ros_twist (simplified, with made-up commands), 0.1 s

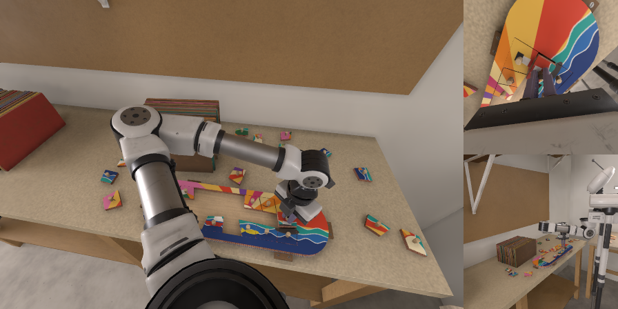R 472 -223 52, 0 0 -100, -91 -42 0, 10. Base. Head -10 47. Camera 248 -14 595, 67 -12 -73, -17 -98 0

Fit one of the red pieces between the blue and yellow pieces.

twist: {linear: {x: -0.002, y: 0.001, z: -0.012}, angular: {x: 0.00, y: 0.00, z: 0.00}}
gripper: {position: 0.000}
cmd_vel: {linear: {x: 0.000, y: 0.000}, angular: {z: 0.00}}
head: {pan: 0.00, tilt: 0.00}
